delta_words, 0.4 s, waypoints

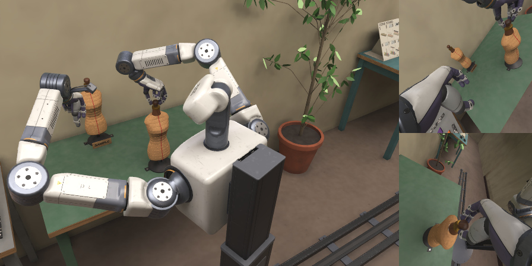R -181 745 1249, 0 100 0, 97 0 24, 23, tips 15 27 124, 24 64 125, 6 65 125, -10 43 56, -22 42 51. L -430 686 1020, 0 100 0, 10 0 -100, 41, tips 15 -19 124, 24 -75 126, 7 -75 125, -10 -41 66, -21 -39 60. Base. Camera 1889, 1 59 81, 100 -1 0

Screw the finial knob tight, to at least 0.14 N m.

R right 0 ccw 48 open 6t500497499i500504500m500503500r500499502l500499502 L right 0t500500500i500500500r500500500l500500500 B500500500
